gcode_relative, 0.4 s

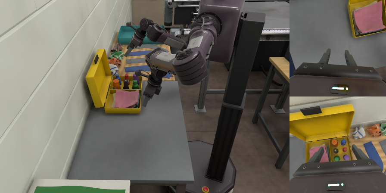R 566 -7 285, 56 19 -81, 32 -95 1, 94. L 299 309 191, 31 3 -95, 10 -100 0, 47. Base. Camera -89 1172 905, 34 -74 -59, -91 -41 -2

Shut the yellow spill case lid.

T1 G91 G1 X17.2 Y31.3 Z14.0 A0.2 B0.1 C0.6 S96.9
T2 G91 G1 X-8.0 Y11.7 Z0.1 A-0.4 B-0.3 C1.0 S46.9
